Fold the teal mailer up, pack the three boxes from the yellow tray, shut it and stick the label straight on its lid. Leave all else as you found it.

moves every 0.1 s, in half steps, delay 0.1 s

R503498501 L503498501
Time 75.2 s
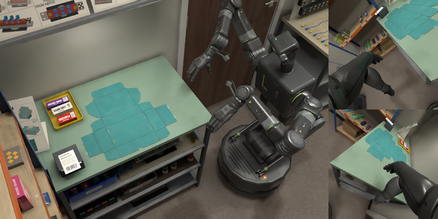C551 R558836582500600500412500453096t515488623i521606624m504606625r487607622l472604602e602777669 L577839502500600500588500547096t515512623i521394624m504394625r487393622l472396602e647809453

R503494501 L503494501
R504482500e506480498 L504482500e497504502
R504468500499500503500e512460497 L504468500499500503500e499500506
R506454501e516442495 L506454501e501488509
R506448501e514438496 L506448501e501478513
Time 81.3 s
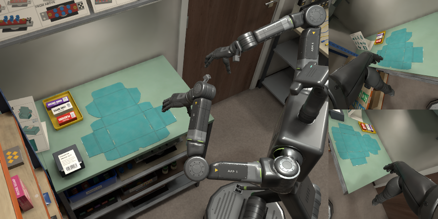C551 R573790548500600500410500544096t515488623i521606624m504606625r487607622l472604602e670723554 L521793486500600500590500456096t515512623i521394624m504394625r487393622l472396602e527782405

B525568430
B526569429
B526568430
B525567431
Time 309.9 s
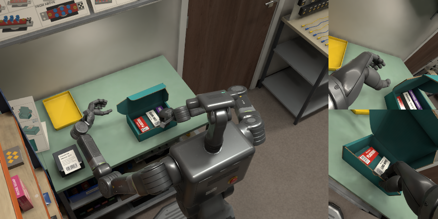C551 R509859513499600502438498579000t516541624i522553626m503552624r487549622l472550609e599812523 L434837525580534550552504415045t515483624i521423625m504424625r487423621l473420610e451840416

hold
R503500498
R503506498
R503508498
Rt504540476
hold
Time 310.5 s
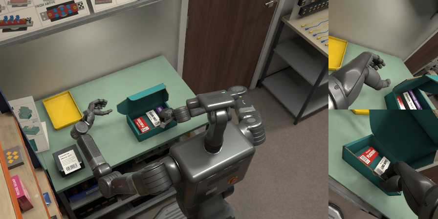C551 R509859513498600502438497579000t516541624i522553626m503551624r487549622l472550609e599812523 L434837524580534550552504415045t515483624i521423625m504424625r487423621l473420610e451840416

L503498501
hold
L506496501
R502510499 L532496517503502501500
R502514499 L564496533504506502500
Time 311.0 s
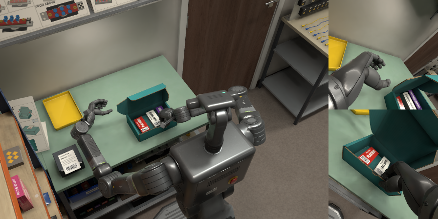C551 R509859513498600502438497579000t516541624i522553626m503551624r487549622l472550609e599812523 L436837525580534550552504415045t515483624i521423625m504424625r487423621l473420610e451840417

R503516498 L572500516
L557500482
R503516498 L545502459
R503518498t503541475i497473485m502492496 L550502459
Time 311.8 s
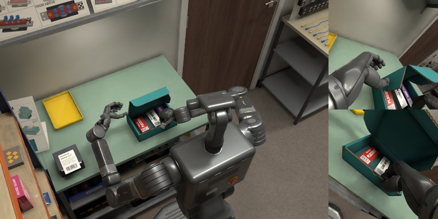C551 R509859512498600503438497579000t516541624i521553626m504551623r487549622l472550609e599813522 L457837520580534549550506414042t514480624i521423625m504423625r487422621l473420610e460848408

L546500520t502498500m500501500r500503500l500503500
L536500522t502489498i500505499m500503499r500506500l500506500
L526498519t503476494i500512498m500506499
L519498519t503472492i500515497m500508499r500504500l500505500
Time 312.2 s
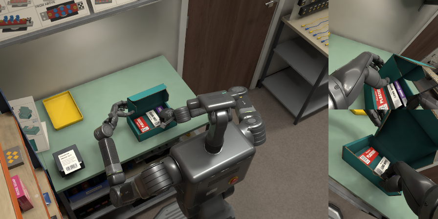C551 R509859513498600503438497579000t516541624i522553626m504552624r487549622l472550609e599813522 L465837523581534548550506413032t515473623i521427625m504426624r487427621l472425610e463850410

L515498516t504468487i500519495m500510498r500505499
L515498516500502500500t503474488i499519494m500508498r500505499
L514500515t503479490i499522493m501511497r500505499l500502500
L511500514t501485494m501510498r500504500l500506500
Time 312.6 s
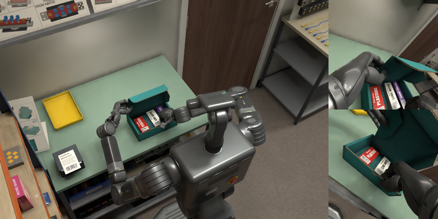C551 R509859513498600503438496579000t516542624i522554626m504552624r487549622l472550609e599813522 L467837526581534548549506413001t516452617i520438622m504435623r487433620l472428610e463849412

L511500510t502484493i500519493m500510497r500503500l500507500
L512500507t502482491i500520493m500511497r500504500l500507500
L512500507t503480490i500520492m500511496r501504499l500505499
L512502507t502484492i500516494m500509497l500503500
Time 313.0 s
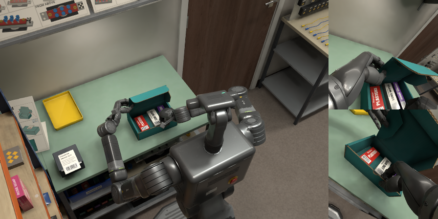C551 R509859513498600503439496579000t516542624i522554626m504551624r487548621l472550609e599813522 L467837527581534549550506413000t516454619i521440623m504437624r487435621l472436610e464849413

L511502502t501493497i499506498m500503499r500501500l500499500
L508502495t500499500i499500500m500500499r499500500
L505502490t500500499i499499500r499499500l500497500
L500502486t500499499i500501499r500501499l500499500
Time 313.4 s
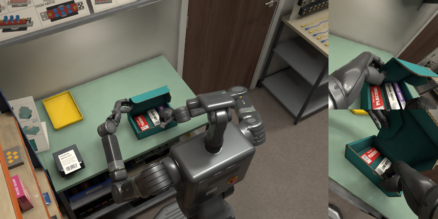C551 R509859513498600503439496579000t516542624i522554626m504551624r487548621l472550609e599813522 L467837527581534548549506413003t516454619i521438624m504435624r487433622l472435610e464849413

L494502483t500499499i500501499m500501499r500501499l500498500
L487502480t500501500i500500499m500500499r500500499l500497500
L480502480t500513503i500492501m500493500r500493500l500489500
L473500480t500514504i500494501m500496501r500497500l500495500
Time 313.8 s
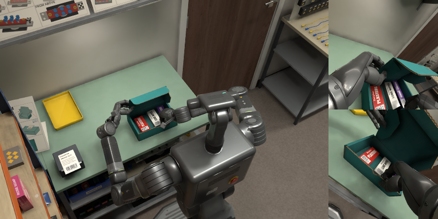C551 R509859513498600503438496579000t516542624i522554626m504552624r487549621l472550609e599813522 L466837524581534548549506413012t515459620i521434624m504432624r487430621l472431610e463850410

L456500476t501522504i500488501m500491501r501492500l500492500
L442500473t500519502i500486500m500490500r500493500l500494500
L429500479t500513502i500486500m500490500r500495500
L426498488i500495500m500498500r500499500
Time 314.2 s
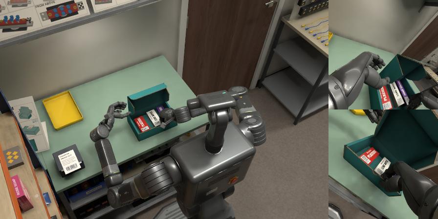C551 R509859513498600503438496579000t516542624i522554626m504552624r487549621l472550609e599813522 L456837519581534548549506413048t515481624i521418625m504420625r487421621l472422610e459848407

L448496497i500504500m500503500
L476498499i500507500r500501500
hold
hold
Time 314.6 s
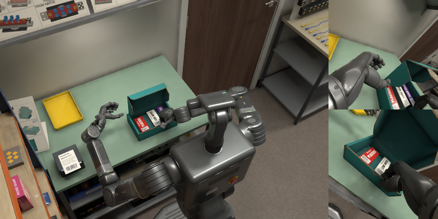C551 R509859513498600503438497579000t516542624i522554626m504552624r487549621l472550609e599813522 L449837519581534548549506413046t515483625i521422625m504422625r487422621l472421610e456846408

L501500502
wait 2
L499502503
L498502504
hold
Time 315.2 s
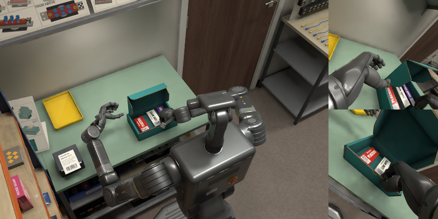C551 R509859513498600503438496579000t516542624i522554626m504552624r487549621l472550609e599813522 L449837519581534548549506413046t515483625i521422625m504423625r487422621l472421610e456846409

hold
L501500502
hold
R502516499t503527487i498484493m501495497r501496499 L497500509497504502500t500495499i500504500m500504500r500504500l501502499
R502510499t500505498i500497499m500499499r500499500 L488502529492516510500r500505500l501503499
R502506499t500499500i500501500m500501500r500501500l500501500 L479504549487526518500t500495500m500504501l500504500
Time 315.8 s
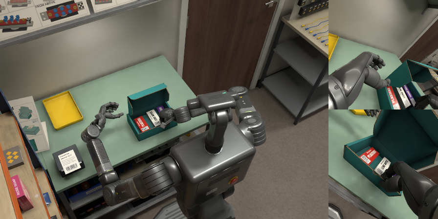C551 R509859513498600503438497579000t516541624i521555626m504552624r487549622l472550609e599813522 L448838521582537544546505411040t515480624i521425625m504425625r487425621l473423609e454844412

R502500499t500498500i500501500m500501500r500502499l500502500 L476504558485532521500t500497500i500504500m500504500r500505500l500505500
R501484497499504498500t500498500i500502500m500502500r500503500l500503500 L482510557486534523500t500497500m500504500
R501456497500510500500i500502500m500503500r500503500l500504500e484482508 L498522549491536523500i500504501
R503426498498512501500t500496499i500505499m500505500r500506500l500505500e483468514 L513534539493536523500t500495499i500501500
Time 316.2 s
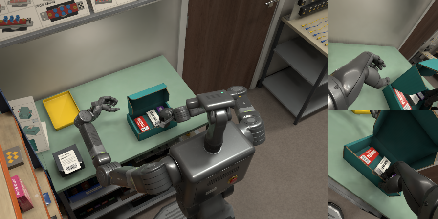C551 R509856513499600502441498580003t516538624i522557626m504554624r486552622l472552609e597811523 L445841531583551521524502403032t515476624i521429625m504430625r487430621l473428609e448830430

R510402505494510502500t499490499i500509499m500511501r500514500l500513500e495456518 L524544534495536522500t500501500
R516390514487506501500t499486500i500513499m500516501r500518500l500516500e509448518 L530546535494534520500t500497500i500503500m500501500
R518384524474506505500t499483501i500516500m500519502r501520500l500519500e525446517 L543552537496528517500t501490498i500507499m500503499
R516386528467506507500t499482501i499517500m500518501r501513500l501517500e529448515 L560554538496520512500t500501500i500499500m500500501
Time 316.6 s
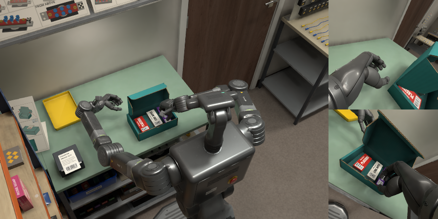C551 R511837515497600494445504583030t515525624i522569625m504570625r487570622l472569610e599802526 L450850538579562501501501400026t515473624i521432625m504431625r487430621l473428609e451816447

R509386532462508508500t500483500i499516500m500517500r501516500l501516500 L580562536498510508500i500498500m500499500
R496388531461510506500m500509500l501511500 L586554530
R478390533461512506500t500494500 L576538511
R461398532461514506500l500504500 L553516497
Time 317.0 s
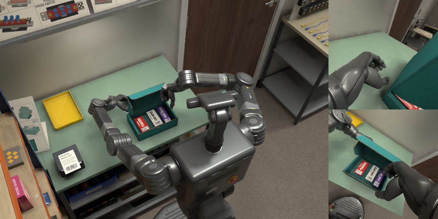C551 R510816520491595469450522584061t515509624i521585625m504585625r488585622l473585610e599794528 L465861543576565497496500400030t515476624i521430625m504430625r487430621l473428609e459818452

R450406537462514508500
R440426541464514507500 L508498495
R427458549464516507500l500501499
R419494552466516506500l500500499
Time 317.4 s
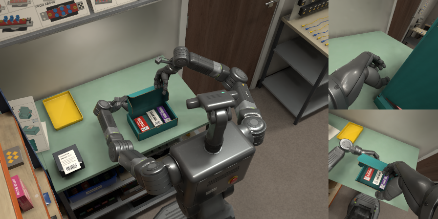C551 R499801528483584448456541580062t515508625i521585625m504585625r488586622l473588610e588788529 L468862542576565497496500400031t515476624i521430625m504430625r487430621l473428609e459823449

R420522554470514505500
R430544550479510504500
R443572544
R462586529l500500501e475528487
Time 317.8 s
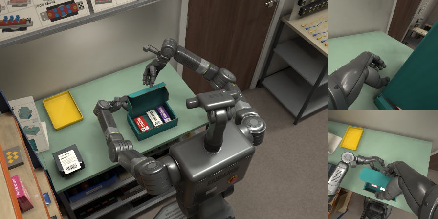C551 R484808538478573436460553575062t515508625i521585625m504585625r488586622l472588609e575789526 L468862543576564497496500400031t515476624i521430625m504430625r487430621l473428609e459823449

R488580503507502503500
R509566480510502505500
R519558471513500506500
R518552472513500506500t500505500i500496500m500495500r500496500l500498500
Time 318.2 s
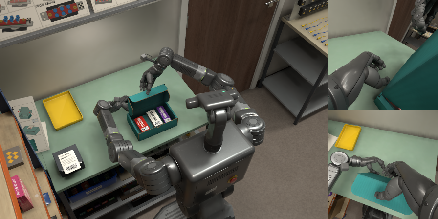C551 R483821536475576440459548577063t516507625i521585625m504585625r488586622l472588610e579797525 L468862542576564497496500400031t515476624i521430625m504430625r487430621l473428609e459823449

R511536481510500505500t499505500i500495500r500495500
R511522484512500507500t499500500m500495500r500495500l500498499
R514514477522500512500t499503500i500499500m500500499r500495500l500495499
R521516465531500516500t499508500i500498500m500500499l500494500
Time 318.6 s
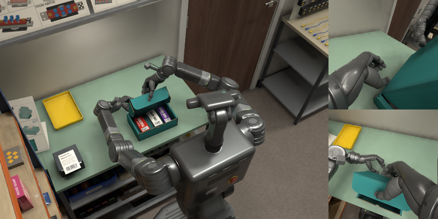C551 R485827533471580447457539581059t517506624i521581625m504580625r488580622l473584609e585802525 L468862542576564497496500400031t515476624i521430625m504430625r487430621l473428609e459823449

R523518459538500518500i500499500
R522522457539500520500l500498500
R521526458539500520500
R520526461537500521500t498503500
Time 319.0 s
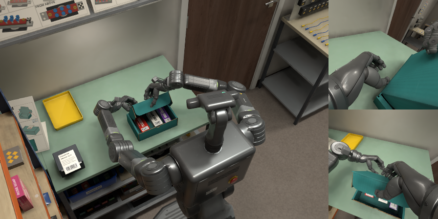C551 R489830526461586468454512588053t517513625i521580625m504580625r488578622l473580609e596809524 L469862542576564497496500400031t515476624i521430625m504430625r487430621l473428609e459823449

R521528463536500519500t498506499i500496499m500496500r500499500l500496500
R519530464536500519500
R518532465539500520500t498506500i500496500e537544476
R516536469539500520500t498506499i500498500m500498500r500499500l500499500
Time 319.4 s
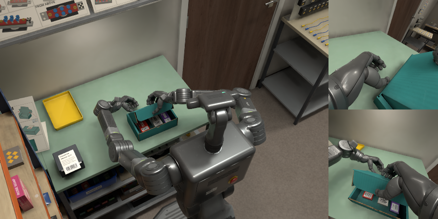C551 R492835521450586489454484587047t517515624i521576625m504577625r488579622l472577609e604817520 L468862542576564497496500400031t515476624i521430625m504430625r487430621l473428609e459823449

R515538471539500520500i500498500m500497500
R514542474537500521500t498506499i500498500
R514542477537500521500
R512542478536500519500t498506500i500498500m500497500
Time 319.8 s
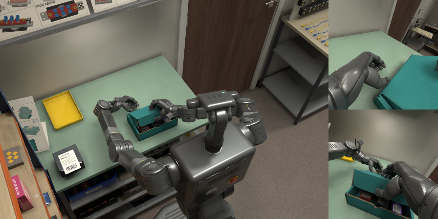C551 R494842516438578509458457580044t517516624i521574625m504576625r488579622l472577609e610827513 L468862542576564497496500400031t515476624i521430625m504430625r487430621l473428609e459823449

R512538478532500517500e527546457
R512532478529500515500t498506500i500498500m500496500e523538462
R513526475526500514500t498506499m500495499e519532464
R512520478522502512500i500498500m500494499
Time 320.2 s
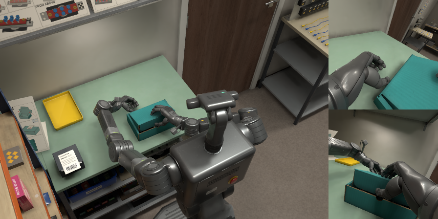C551 R496848513431568524463438569043t517517624i521572625m504577626r488580622l472577609e615835505 L468862543576564497496500400031t515476624i521430625m504430625r487430621l473428609e459823449

R509510485t499506499
hold
Rm501494499
R500502500500500500500
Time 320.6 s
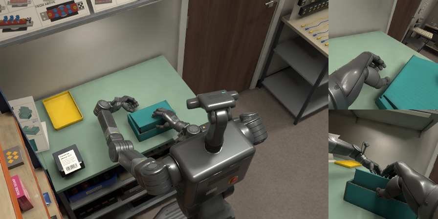C551 R497848511429564528466433566041t517519624i521572625m504576626r488579622l472577609e616837503 L468862542576564497496500400031t515476624i521430625m504430625r487430621l473428609e459823449

hold
Rt500505500m500494499
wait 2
L501498497
L500496496
hold
L500496496
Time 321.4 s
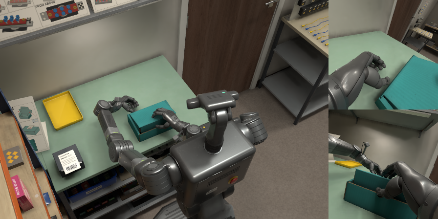C551 R497848511428564528465433566040t517519624i521572625m504576626r488579622l472577609e616837503 L468861542576564497496500400031t515476624i521430625m504430625r487430621l473428609e459823449

hold
hold
hold
R508502497495502496500t500502500i500499500m500497499r500499500
R515504493491502494500t500501500i500501500m500499500r500501500l500501500
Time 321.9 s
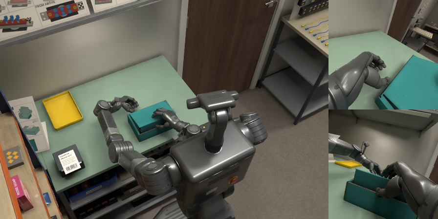C551 R497848511429564528465433566040t517519624i521572625m504576626r488579622l472577609e617837503 L468861542576564497496500400031t515476624i521430625m504430625r487430621l473428609e459824448

R519504493487502491500t500498500m500501500
R521506491486502493500t500498500i500502500m500501500r500502500l500502500
R522506493486502493500t499496500i500502500m500501500r500502500l500502500
R522506493485502491500t499495500i500503500m500501500r500502500l500503500
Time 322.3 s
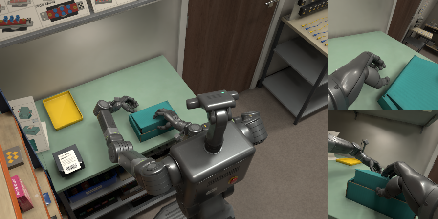C551 R500849509431569523463440571043t517519624i521574625m504580626r488582622l473579609e619835503 L468861542576564497496500400031t515476624i521430625m504430625r487430621l473428609e459824448

R522506493485502491500t498488500i500510500m500507499r500507500l500509500
R522508493485502491500t498482500i500512500m499510499r500511499l500511499
R515512493t497480499m499510498r499511499l500506500
R510518494t495478499m500503499r500505499
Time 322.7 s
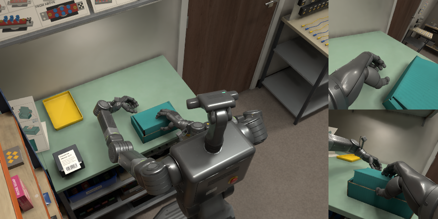C551 R504850508435575516461449577065t517508624i521586625m504590625r488594621l473591608e621834504 L468861542576564497496500400031t515476624i521430625m504430625r487430621l473428609e459824448

R504520495t498494500r499501500l500499501
R502520496t500504500m500496500r500499500 L501498497
Rt501507501m500496501r499498501
R501506497t501505500r500497501l499500500
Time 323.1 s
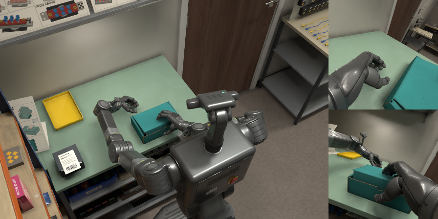C551 R505853507436575516461449577071t515503624i521587625m504590625r488595621l473589609e622835503 L468861542576564497496500400031t515476624i521430625m504430625r487430621l473428609e459824448

Rm500496500l498501500e499496506
Rm500496500r500498500l498502499
Rr500497500
Rm499496500l500501500
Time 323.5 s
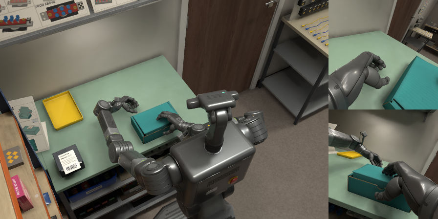C551 R505853507436575516461449577067t515506624i521587625m504589625r487593622l472589609e622834503 L468861542576564497496500400031t515476624i521430625m504430625r487430621l473428609e459824448

Rl500501500
R501508497l500502499
R502516496r500498500
R502516496m500496500
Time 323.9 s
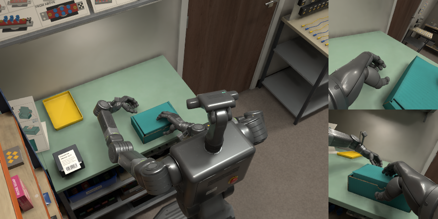C551 R505854507436575516461450577066t515506624i521587625m504588625r488592622l473589609e622835503 L468861542576564497496500400031t515476624i521430625m504430625r487430621l473428609e459824448

hold
Rm500497500l499503499
R501502497
R501504497
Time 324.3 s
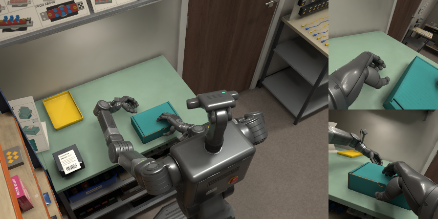C551 R505856507436575516461450577066t515506624i521587625m504586625r488592622l473587610e622835502 L468861542576564497496500400031t515476624i521430625m504430625r487430621l473428609e459824448

R499506498
R500504500m500499499
hold
hold
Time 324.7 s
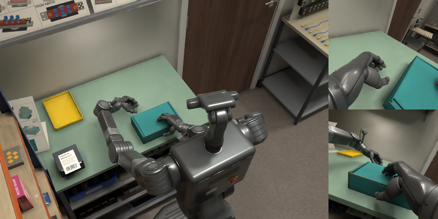C551 R505857507436575517461449577066t515506624i521587625m504586625r488592621l473587610e622835502 L469861542576565497496500400031t515476624i521430625m504430625r487430621l473428609e459824448

R501486497m500499500r499499500 L480486494
R503466501498500497500 L459472488
R515438516498492489500m500501500 L442452476501494509500
R528422532496484479500r500499500e524414563 L441438460500490519500
